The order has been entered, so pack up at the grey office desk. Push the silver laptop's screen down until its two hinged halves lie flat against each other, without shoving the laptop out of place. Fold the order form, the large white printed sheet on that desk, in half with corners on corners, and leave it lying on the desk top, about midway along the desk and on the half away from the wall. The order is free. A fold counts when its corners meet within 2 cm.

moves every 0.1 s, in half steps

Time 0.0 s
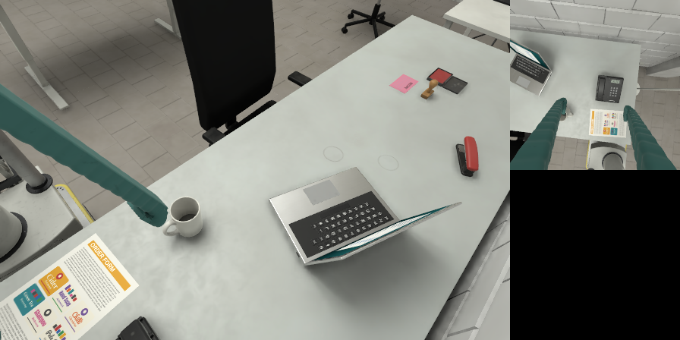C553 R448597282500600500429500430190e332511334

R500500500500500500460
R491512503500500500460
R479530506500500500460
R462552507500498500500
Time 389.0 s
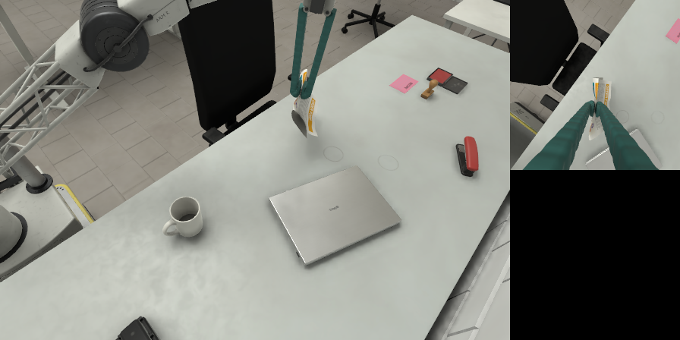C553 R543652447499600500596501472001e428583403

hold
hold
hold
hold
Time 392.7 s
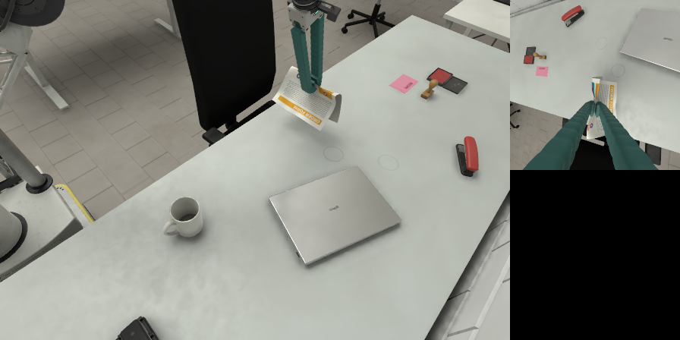C553 R554651457527592529435540436001e403550388

R532498529528500471500
R531500531528500471500
R533500531528500471500
R532500529526500473500
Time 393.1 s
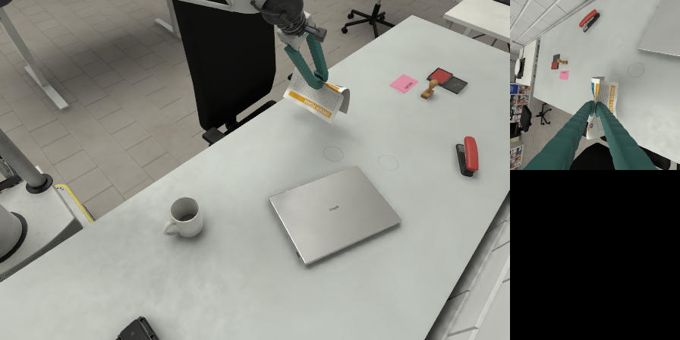C553 R561651464544578545444563445001e394541382

R530500525523500477500
R528504524520500480500
R523504521518500480500
R520504520517500481500
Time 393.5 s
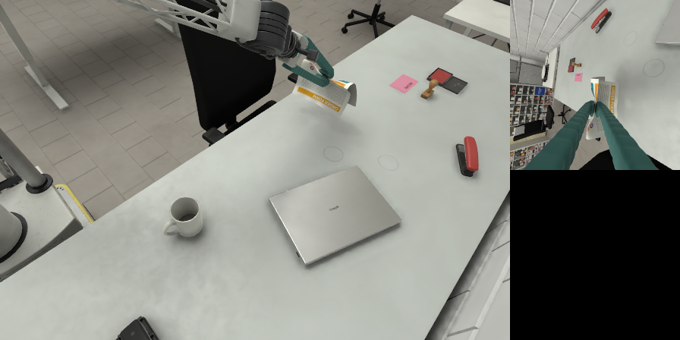C553 R567652469554564555454577456001e393540380

R521506518515500484500
R522506520515500484500
R520504520515500484500
R520506520515500484500
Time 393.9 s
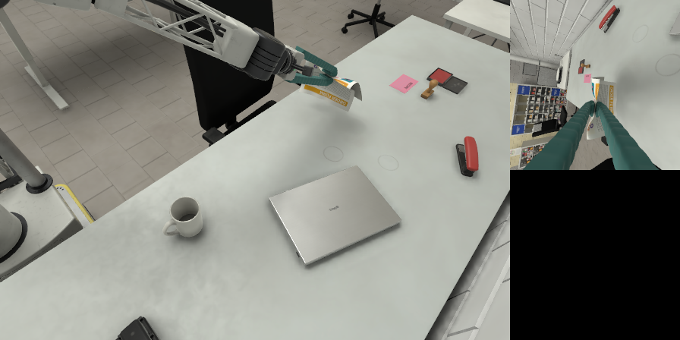C553 R571653473561552561463586464001e395542380

R522506520517500483500
R525506523519500482500
R527506526520500480500
R527508526520500480500
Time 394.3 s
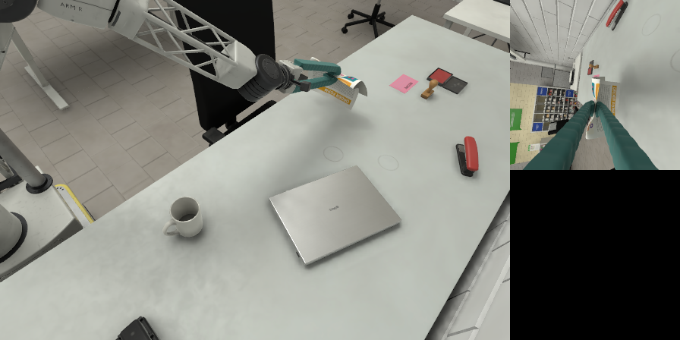C553 R576655478566537566473593474001e401547381

R529506528522500479500
R525504523520500480500
R519504517515500484500
R510500509511500490500
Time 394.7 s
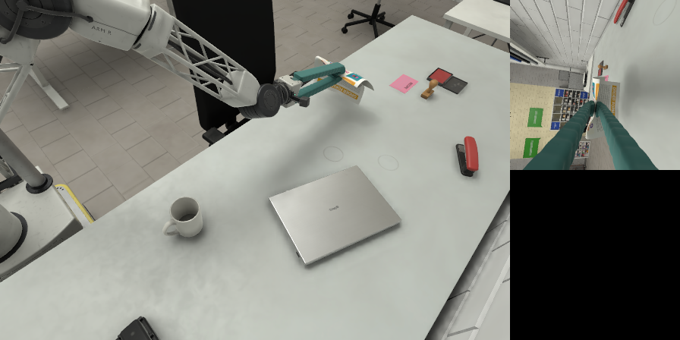C553 R581656483570521569485598486001e410555384

hold
hold
hold
hold
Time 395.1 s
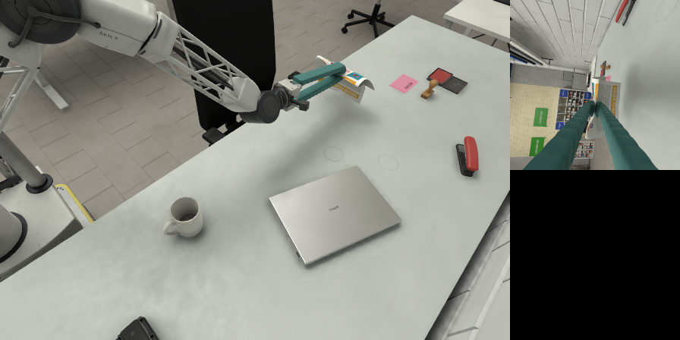C553 R582657483570518569487598488001e412557384

hold
hold
hold
hold
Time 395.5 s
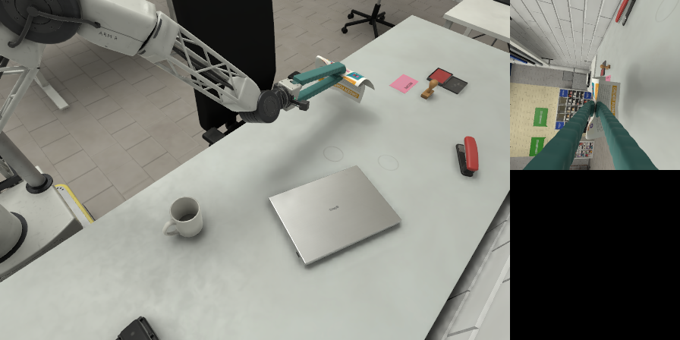C553 R582656483570518569487598488001e411556384

hold
hold
hold
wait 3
R493518494
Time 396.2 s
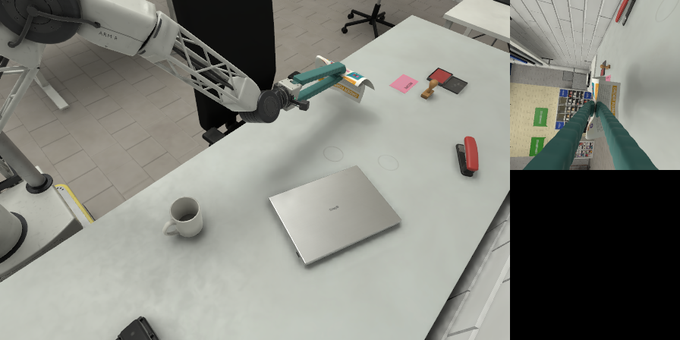C553 R582657483570518569487598488001e411556384

R489538487
R483548483
R480544480
R473532474
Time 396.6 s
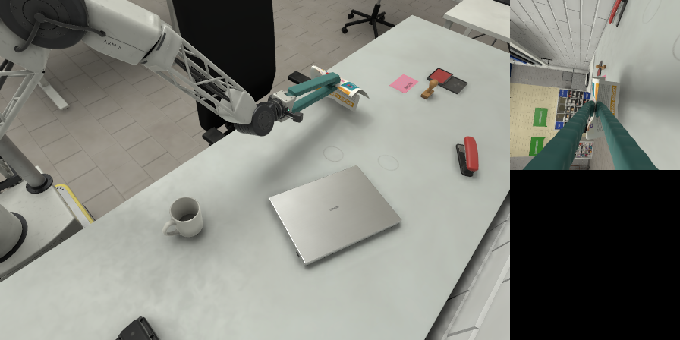C553 R578666480570518569487598488001e414558384

R469522469
R464514466
R465514468
R467514467
